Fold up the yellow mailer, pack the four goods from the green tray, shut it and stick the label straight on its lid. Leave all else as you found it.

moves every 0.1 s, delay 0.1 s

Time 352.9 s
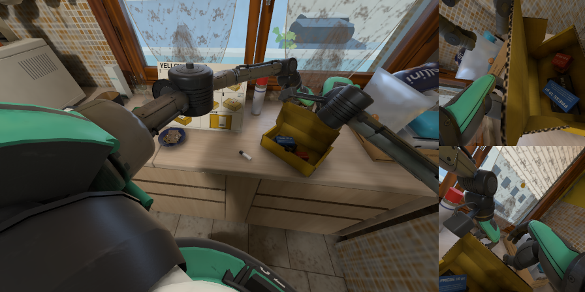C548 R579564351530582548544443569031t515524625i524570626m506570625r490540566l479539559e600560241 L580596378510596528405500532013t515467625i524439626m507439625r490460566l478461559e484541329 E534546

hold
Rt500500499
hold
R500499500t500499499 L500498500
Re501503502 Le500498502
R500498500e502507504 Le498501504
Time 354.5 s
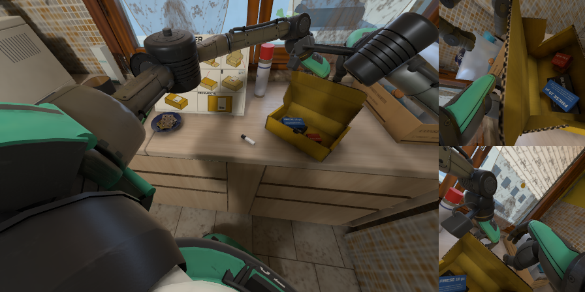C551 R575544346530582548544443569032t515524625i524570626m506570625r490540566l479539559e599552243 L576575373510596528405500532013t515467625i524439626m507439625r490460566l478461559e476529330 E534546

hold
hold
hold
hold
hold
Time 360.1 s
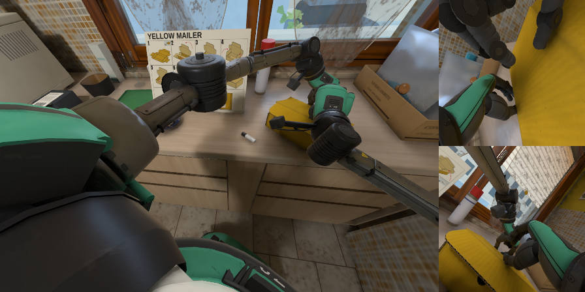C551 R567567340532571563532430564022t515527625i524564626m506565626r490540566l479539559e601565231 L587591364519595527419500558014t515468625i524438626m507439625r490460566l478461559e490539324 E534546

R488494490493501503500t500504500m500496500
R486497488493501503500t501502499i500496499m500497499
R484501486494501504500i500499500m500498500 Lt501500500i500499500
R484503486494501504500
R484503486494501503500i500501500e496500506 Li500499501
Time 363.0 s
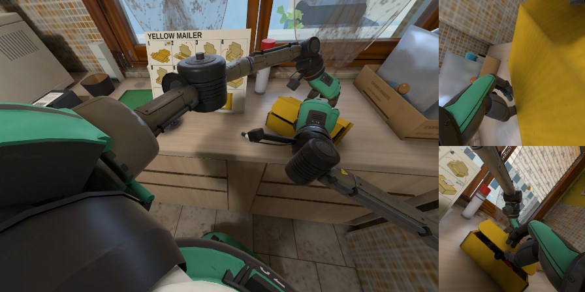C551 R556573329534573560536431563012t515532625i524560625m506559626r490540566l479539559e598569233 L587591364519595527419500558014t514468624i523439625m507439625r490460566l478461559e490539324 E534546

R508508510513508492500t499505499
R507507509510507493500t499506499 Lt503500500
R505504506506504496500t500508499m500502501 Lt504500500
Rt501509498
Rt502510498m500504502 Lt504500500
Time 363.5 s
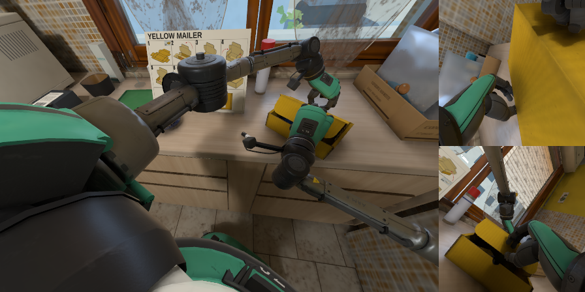C551 R558574332545560566534420549013t513530625i524560625m506558624r490540566l479539559e595571234 L587590364519595527419500558015t514468625i524438626m507439625r490460566l478461559e490539324 E534546

Rt502511497 Li500502499
R503502503500501500500
R505506505500506500500t503511497m500503503 Lt504500500
R506510508501510499500t503511497
R507512509502512498500t501504499 Lt504500500
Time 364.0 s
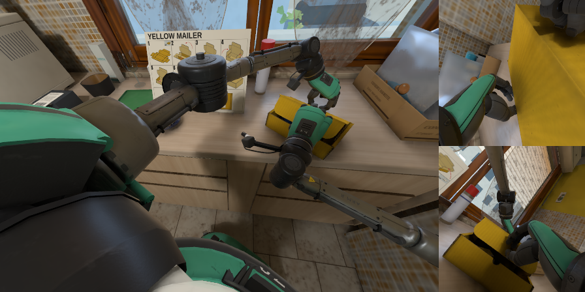C551 R559576333550559563537419546002t516540623i524559625m506556624r490540566l479539559e592573237 L587590364519595527419500558014t515468624i524439625m507439625r490460566l478461559e490539324 E534546

R506513508503510497500t500495501m500507504 Lt504500500
R506510506502507498500t499493502
Rm501508504
Rm501509504
Ri501503501 Li501501500
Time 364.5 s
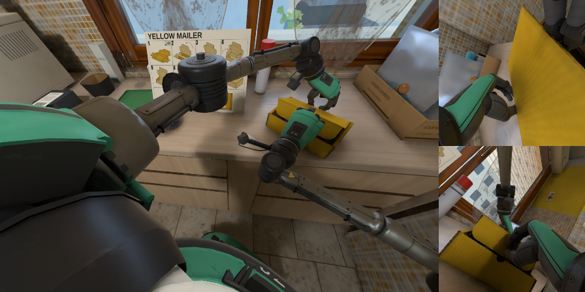C551 R560579334558555560538417540007t515535624i523558625m506556625r490540566l479539559e588575240 L587590364519594527418500558013t515467624i523439625m507439625r490460566l478461559e490539324 E534546

Rm501510504 Lt505501500
hold
Rm501510503
Ri500502501m501510503
Lt504501501
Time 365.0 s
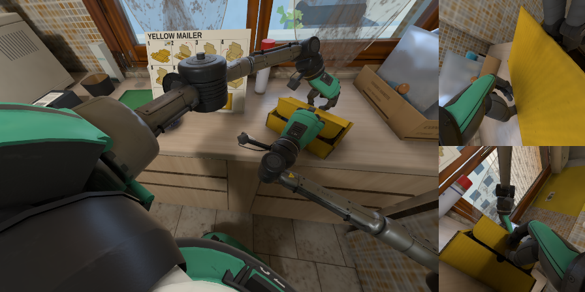C551 R560579334558555560538416540010t515535624i524560625m506559625r490540566l479539559e588575240 L587590364519594527418500558014t515468624i524439625m507439625r490460566l478461559e490539324 E534546

hold
R504504504499499501500
R504507503500498500500
R503510502501498499500i500500501
R501511500i500499500m500506503e502500498 Lt504500500
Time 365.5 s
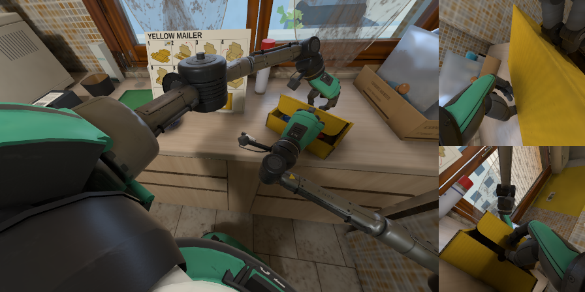C551 R560580334558554562537416539012t515535624i524561626m507561626r490540566l479539559e588575238 L587590364519595527418500558014t515468625i524439625m507439625r490460566l478461559e490539324 E534546

R500511499501499499500i500499499
R499512498i500499499m500505503
R496511496499500501500m500504502
R493506493496501504500m500502501
R493492494494499506500 Li500501499
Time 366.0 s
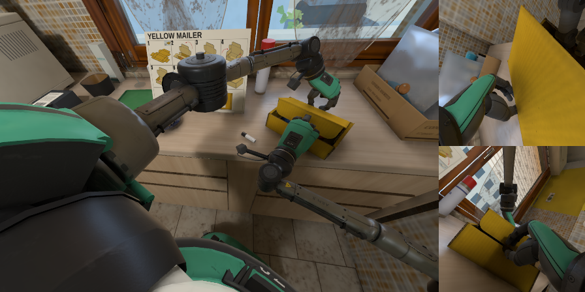C551 R558585332557555561537416540012t515534624i524560626m507564628r490540566l479539559e587577238 L587590364519595527419500558014t516468625i524439625m507439625r490460566l478461559e490539323 E534546

R498475498491496508500m500499500
R506463505489494509500m500499500e514483502 Lt502499500
R512461513488493510500e515479504
R517470519488493509500m500501500 Li499499501
R520485522488492509500 Lt502499500
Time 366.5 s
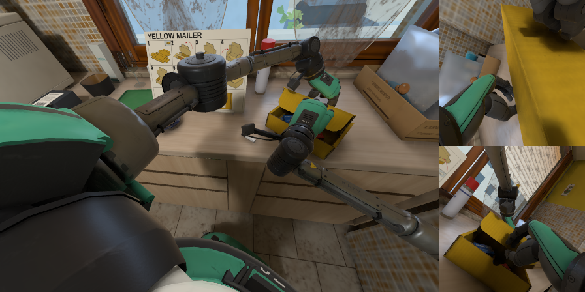C551 R560571335542573555544431558009t515534624i524559626m506558625r490540566l479539559e593570239 L587590364519595527419500558013t516468625i524440625m507439625r490460566l478461559e490539324 E534546

R520502521489492508500
R515517515490493507500 Lt502500500
R511527510491495506500m501509504 Li501501500
R509533507490497506500i501505501m501514506 Li501501500
R510532507491500505500m502521510e501503497 Lt507502500i502502499
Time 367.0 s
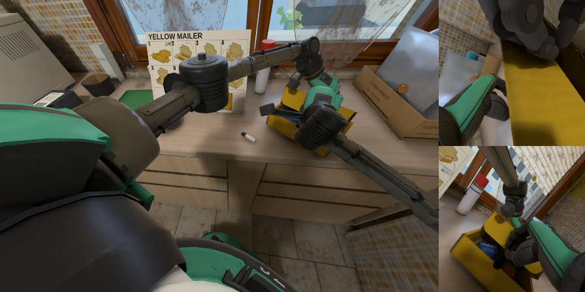C551 R562574340527584547542445572000t515534625i523554624m505543617r490540566l479539559e595569237 L587590366519594528418500557013t511466624i521436626m507439625r490460566l478461559e492539324 E534546

R511530507493501503500i501508502m502527512e500502498 Lt508503501i502503499
R502498503501500499500t500501500i501505502m502528511 L501502502500500500500t509504501i503504499
R501501502500500500500m502530510 Lt510505502i503505499
R501505504i500501501m501529509 L499501501500501500500t510504501
Ri500497499m501521505 L498502499t509503501i502504499
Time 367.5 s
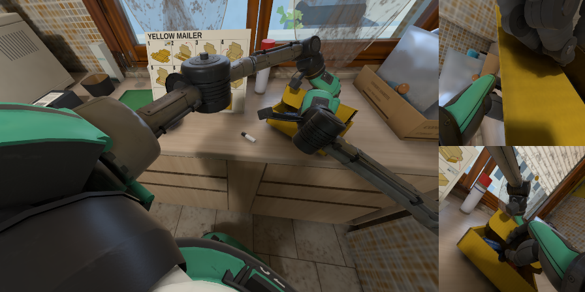C551 R560576339527584548542445573010t515535625i524562626m507558626r490540566l479539559e595570237 L588590366518594528417500556013t513467624i523438625m507439625r490460566l478461559e492539323 E534546

hold
Ri500497499m501519505
Lt509502501
hold
R506508505t500499500i500501500m500520504
R503509502498505500500 Li500502499
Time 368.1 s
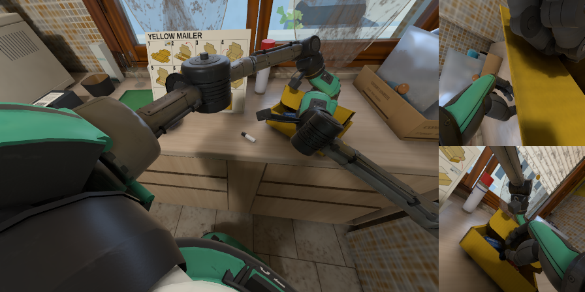C551 R560576338527584548542445573009t515535625i524558625m507559626r490540566l479539559e595570237 L588590366519594528417500556014t515468625i525439625m507439625r490460566l478461559e492539323 E534546

R499510498499508500500t500497500i500503500m500521504
R496511493500506499500e495504503 L497504498499502500500t509501500
R493510488502503498500t500497500i500503500m500518502e500504497 L497504497i500501500
R491507483504500498500t500496500i500504500m499516501 L497505496499502500500
R487503480505498497500m499510500 L498505496t506501500
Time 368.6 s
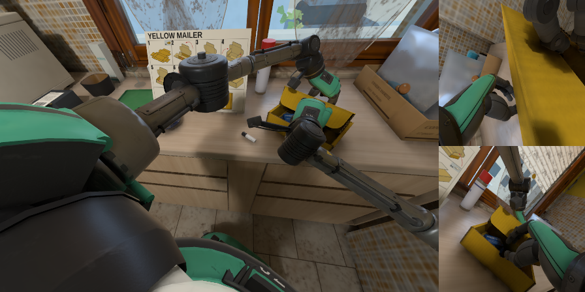C551 R556578333533581549545441568024t515531625i524562625m507578628r490540566l479539559e593572236 L587590365519594527418500558014t517469625i524440625m507439625r490460566l478461559e491539323 E534546

R483496476505498497500t500495500i500505500m499505499 L497506496499502500500
R482488477506498496500t500495500i500505500m499501499 L497505496t505500500i500499501
R489479484506498496500t500494500i500506500m500500498e504495499 Lt504500500
R498475493506498497500t500496500m500497499e507491501 Li499499501
R502482498504499498500m501492499 L500505499t503500500i499499500
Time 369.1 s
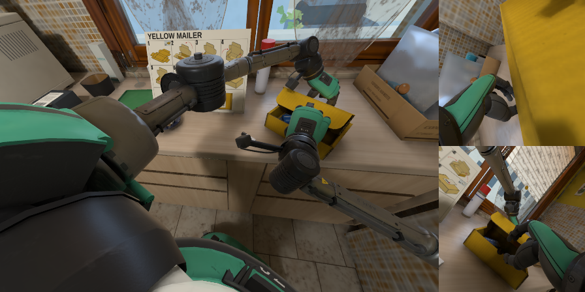C551 R551571325535573558538432563036t515524624i524570625m506581626r490540566l479539559e595571235 L586590364519595526419500559014t518469624i524439626m507439625r490460566l478461559e489539324 E534546

R501493500m500491499
Rm500492499 Lt502500500
hold
Rt500499500i500501500m500499500 Lt502500500
R503489505499499500500 L499503499
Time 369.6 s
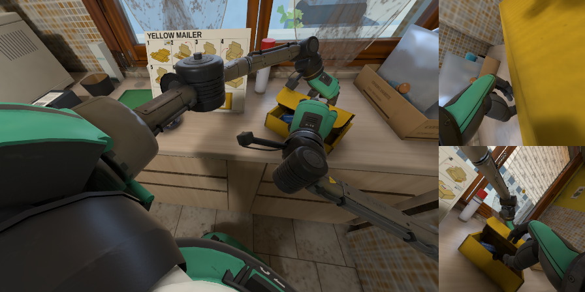C551 R551569324536572559537431562032t515523624i524571625m506571625r490540566l479539559e595571235 L586591364519595526419500559014t516468624i523439626m507439625r490460566l478461559e489539324 E534546

R510473513499498501500 L498503498t502500500
R518467521498499502500 L498503498i501500500
R524476526497501502500e504484507 L498503498
R522492525497501502500e503488505 L498503498
R516506519498500502500 Lt502500501
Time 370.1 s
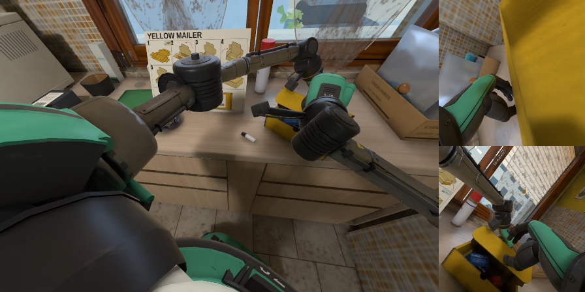C551 R559558334534576556539434565034t515523624i524571625m506571625r490540566l479539559e596565238 L585591363519595526419500559014t516468624i524439626m507439625r490460566l478461559e487540325 E534546

R508516509498500501500
R501519502 L500501499500500500500
R499520499501500499500
R501520501503500498500
R505518503504500498500
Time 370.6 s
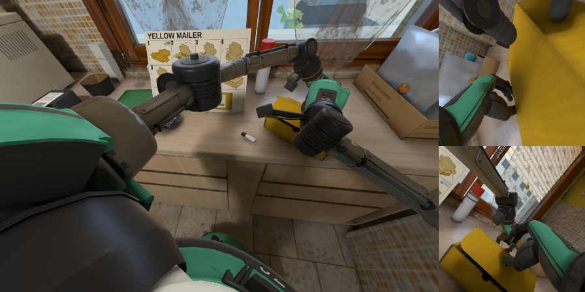C551 R561567336533576556539435565036t515520625i524571625m506571625r490540566l479539559e596568236 L585591363519595526419500559014t515468625i524439626m507439625r490460566l478461559e487540325 E534546

R507516505504500497500 Lt503500500i499500499
R509513506505500497500t500504499
R509512507505500497500t500506499
R508509506504500498500t499507499
Rt499509499
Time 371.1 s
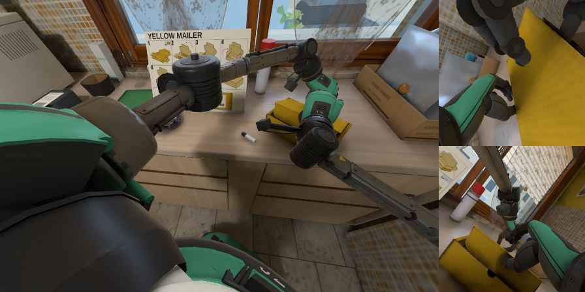C551 R563572338536571561536429561039t516517624i524571625m506571625r490540566l479539559e597570233 L585591363519595526419500559013t514467625i523439625m507439625r490460566l478461559e487540325 E534546

Rt498510499 L500502499t505501500i501499501
Rt498511499
Rt498512499 Li502499501
R506504504500501499500t498512499 Lt506501500
R506507505494500503500t497513499e502495502
R506511506488499506500t497513499
R505512506485498508500t497513499 Lt506502500i501501500
